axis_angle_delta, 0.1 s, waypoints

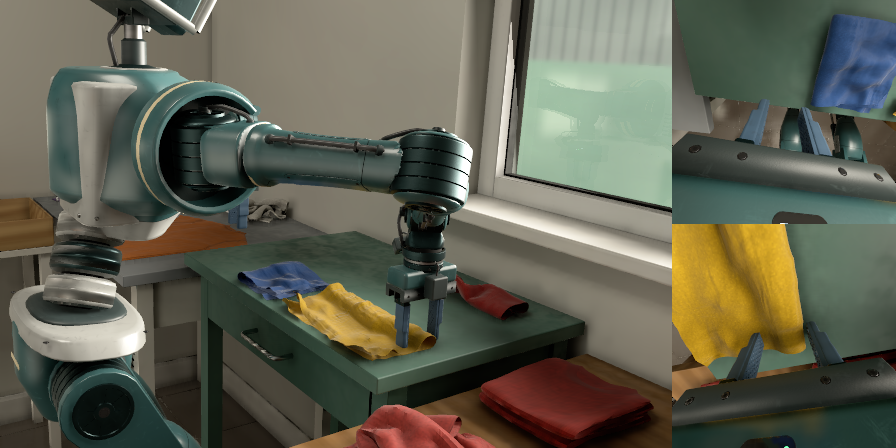R 399 -284 839, 0 0 -100, 100 0 0, 56. L 315 214 932, 0 0 -100, -7 -100 0, 38. Base. Camera -340 -1106 1291, 55 80 -24, 83 -56 4

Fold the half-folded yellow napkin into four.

right position: 0.1 0.0 -0.1; rotation: -0.02 -0.07 -1.00 0.2
left position: 0.0 0.0 0.0
base: 0.0 0.0 0.0
